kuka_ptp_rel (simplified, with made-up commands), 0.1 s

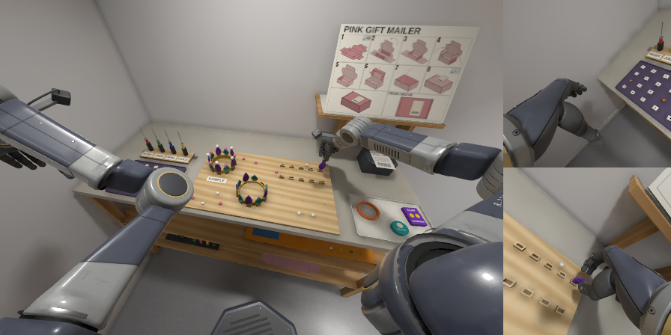R joints 67 96 -105 80 73 -46 44, 573 -448 107, 0 0 -100, 93 -36 0, 23, tips 15 28 124, 24 65 125, 7 66 125, -10 40 66, -21 39 59. L joints -17 82 51 87 -70 -92 -10, 535 403 280, 0 1 -100, -64 -77 0, 96, tips 15 12 123, 21 -106 124, 4 -106 125, -13 -107 122, -28 -104 102. Torso joints 582. Base. Camera 113 -20 595, 68 -16 -71, -23 -97 0

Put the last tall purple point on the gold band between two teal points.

R: PTP_REL {A1 -0.35, A2 -1.12, A3 -0.75, A4 -1.03, A5 -0.40, A6 0.69, A7 0.39}
R: GRIP(22.4)
L: PTP_REL {A1 -0.02, A2 -0.05, A3 0.02, A4 0.04, A5 0.02, A6 0.03, A7 0.00}
